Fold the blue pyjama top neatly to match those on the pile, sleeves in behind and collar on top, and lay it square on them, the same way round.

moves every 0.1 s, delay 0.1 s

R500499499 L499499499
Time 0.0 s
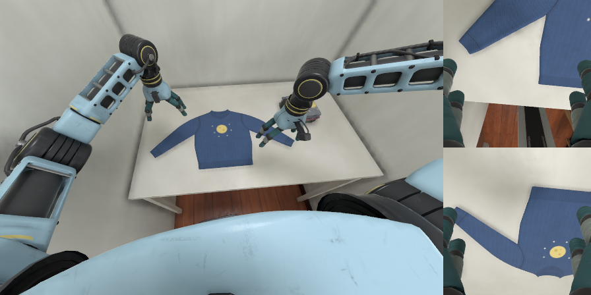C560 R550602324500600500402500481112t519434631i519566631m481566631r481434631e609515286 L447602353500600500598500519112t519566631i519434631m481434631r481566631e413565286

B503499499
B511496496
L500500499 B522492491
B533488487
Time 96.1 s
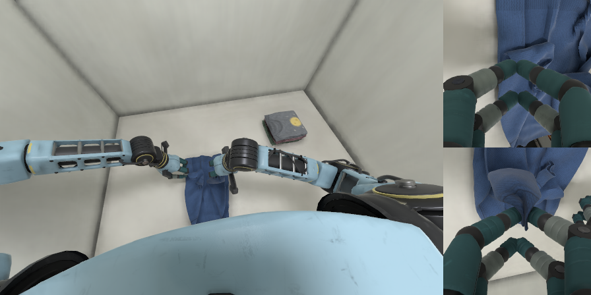C560 R497626303471593521406477474000t518499631i519515631m481504631r481495632e586597283 L459642306530595506593469519000t519506630i519493630m481495630r481508630e387549269

R484499496 L484499495r500497499 B500486500
R483499495 L482499495 B500485500
R481499495 L481499495 B500484500
R481499495 L481500495 B500484500
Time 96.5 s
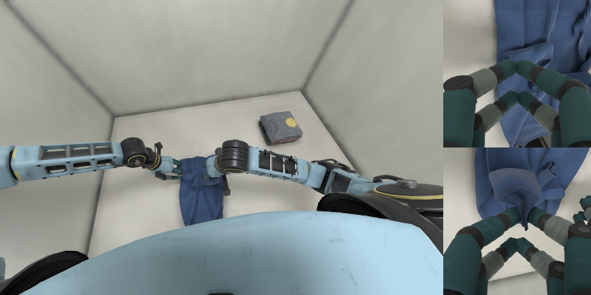C560 R492626302471593521406477474000t518499631i519515631m481504631r481495632e580599284 L453642305530595506593469519000t519506630i519493630m481495630r481508630e384548265

R481499496 L482500496 B500484500
R482500495 L482500496i500504499 B500484500
R483500495 L483499496 B500485500
R484499496 L484499496t500498500 B500486500
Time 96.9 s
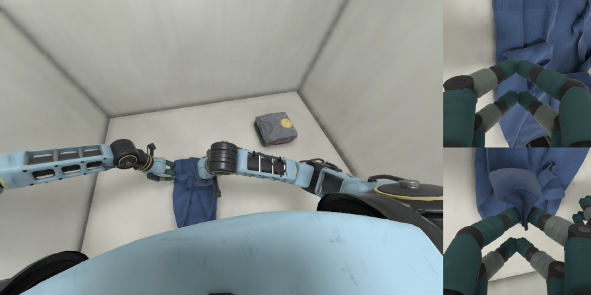C560 R485626301471593521406477474000t518499631i519515631m481504631r481495632e572601285 L446642304530595506593469519000t519506630i519493631m481494630r481508630e380548260

R485499496 L485499496 B500488500
R486499496 L486500496 B500489500
R488500496 L488500496 B500491500
R491499497 L490500497t500498499m500504499 B500492500
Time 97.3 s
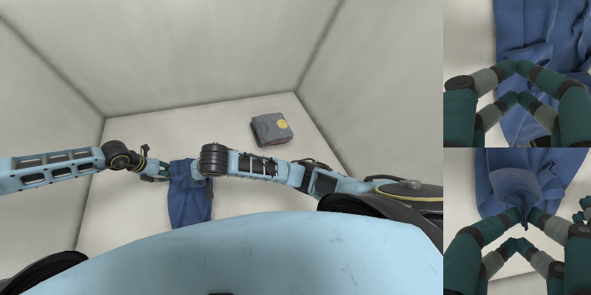C560 R480626300471593521406477474000t518499631i519515631m481504631r481495632e567602286 L441642303530595506593469519000t519506630i519493631m481494630r481508630e379548255

R494499498 L493500498 B500494500
R496499498 L496499498
hold
hold
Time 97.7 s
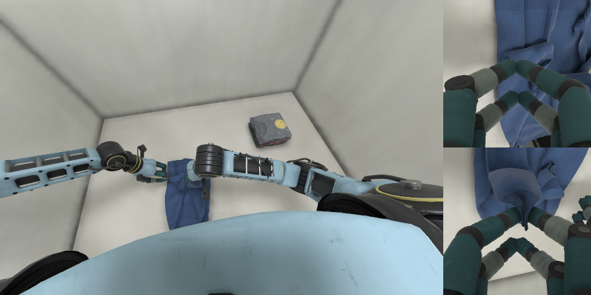C560 R477626299471593521406477474000t518499631i519515631m481504631r481495632e564602286 L439642302530595506593469519000t519506630i519493631m481495631r481508630e378548253

hold
hold
hold
hold
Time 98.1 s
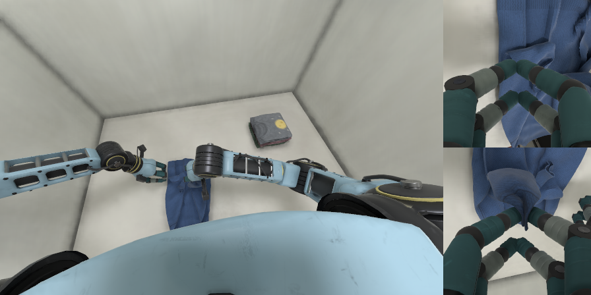C560 R477626299471593521406477474000t518499631i519515631m481504631r481495632e565602286 L439642302530595506593469519000t519506630i519493631m481495631r481508630e378548253

Le498510493
Le497521486
Le498528483
Le499530481
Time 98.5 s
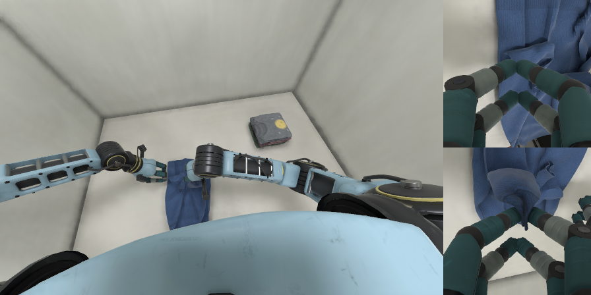C560 R477626299471593521406477474000t518499631i519515631m481504631r481495632e564602286 L439642302530595506593469519000t519506630i519493631m481495631r481508630e378550251

Le500528482
Le502527483
Le503527483
Le505527484
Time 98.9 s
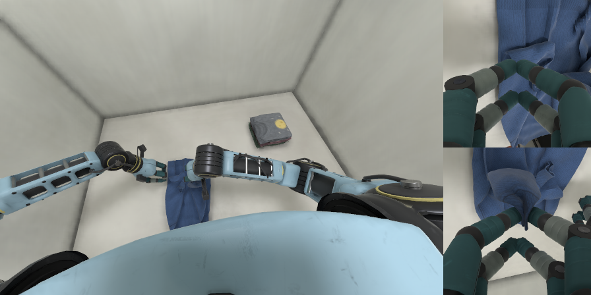C560 R477626299471593521406477474000t518499631i519515631m481504631r481495632e565602286 L439642302530595506593469519000t519506630i519493631m481495631r481508630e378562243

Le506528484
Le508529484
Le511532483
Le514534482
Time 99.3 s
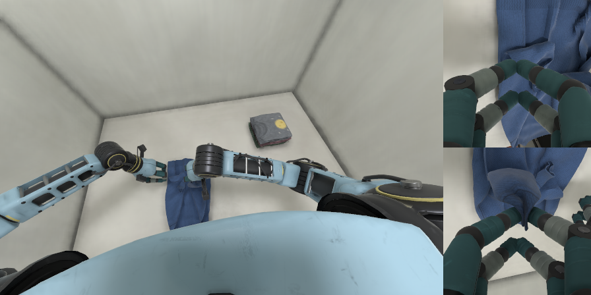C560 R477626299471593521406477474000t518499631i519515631m481504631r481495632e565602286 L439642302530595506593469519000t519506630i519493631m481495631r481508630e379569239

Le518537481
Li500503498e523540481
Le529543481
Le536545481
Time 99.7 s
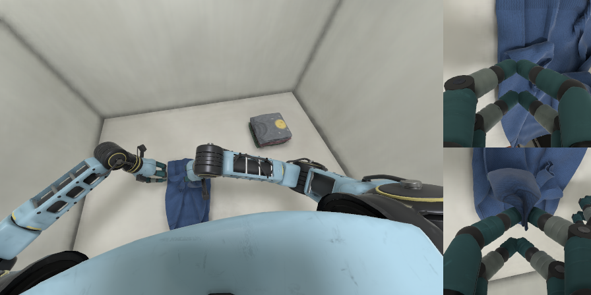C560 R477626299471593521406477474000t518499631i519515631m481504631r481495632e565602286 L439642302531595506593469519000t519506630i519493631m481495631r481508630e387584231

Le536540485
hold
Lr500496499
hold
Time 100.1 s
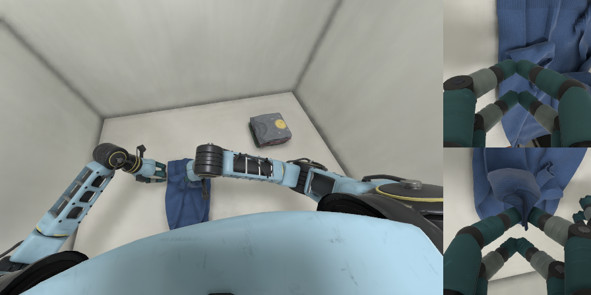C560 R477626299471593521406477474000t518499631i519515631m481504631r481495632e564602286 L438642302530595506593469519000t519506630i519492630m481495631r481508630e395594227

hold
R501500501499500499500
R502501503
R504503507497500498500
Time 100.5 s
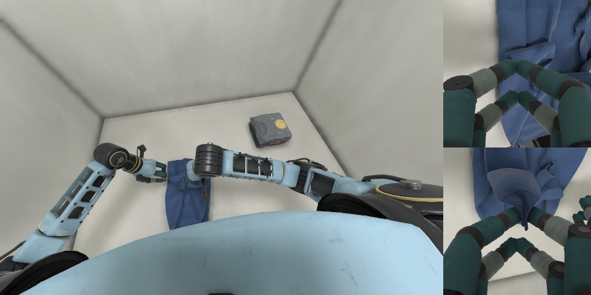C560 R477626300472594521406477474000t518499631i519515631m481504631r481495632e564602286 L439642302530595506593469519000t519506630i519492630m481495631r481508631e396594227

R506505511495501496500
R507507516493501495500
R508509518492501494500
R508511519491501493500
